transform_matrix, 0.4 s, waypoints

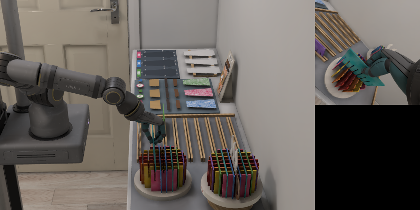R 412 -202 972, 3 2 -100, 100 8 3, 0, tips 13 34 105, 18 45 104, 4 44 104. Base. Camera 390 -1490 1811, 2 87 -49, 100 -3 0
matrix: -0.076 0.997 0.028 0.412 0.997 0.076 0.024 -0.202 0.022 0.030 -0.999 0.972; gripper: 0.000; thumb: 0.013 0.034 0.105; index: 0.018 0.045 0.104; middle: 0.004 0.044 0.104
base: 0.000 0.000 0.000

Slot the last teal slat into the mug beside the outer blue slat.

matrix: -0.076 0.997 0.028 0.412 0.997 0.076 0.024 -0.202 0.022 0.030 -0.999 0.942; thumb: 0.014 0.047 0.100; index: 0.016 0.037 0.102; middle: 0.004 0.038 0.102
